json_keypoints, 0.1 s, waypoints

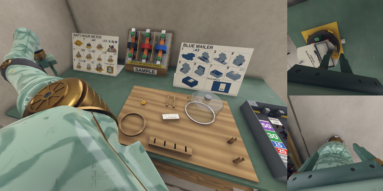R 167 -253 440, -1 0 -100, -63 -78 0, 110. L -66 816 1003, 0 0 -100, 96 27 0, 30. Base. Head 58 44. Camera 112 70 1368, 38 61 -69, 85 -52 0
{"right": {"points": [168.0, -253.3, 560.2, 207.7, -202.5, 439.9, 126.0, -303.6, 440.5]}, "left": {"points": [-66.7, 815.6, 1123.2, -42.5, 822.2, 1003.2, -90.4, 808.9, 1003.1]}, "base": [0.0, 0.0, 0.000], "head": [1.019, 0.767]}

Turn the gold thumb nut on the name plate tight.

{"right": {"points": [168.8, -253.9, 560.2, 208.6, -203.0, 440.0, 126.9, -304.1, 440.5]}, "left": {"points": [-67.5, 815.8, 1123.9, -54.2, 836.6, 1003.9, -80.8, 794.7, 1003.9]}, "head": [1.016, 0.767]}
